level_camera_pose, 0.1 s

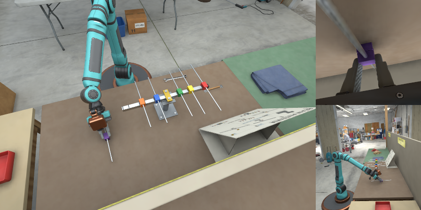R -257 757 270, 29 65 -71, 93 0 38, 24. Camera 788, 2 85 52, 100 -3 0
R436689317529565429593500538024

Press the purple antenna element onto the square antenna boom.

R436685317529565429593500538000
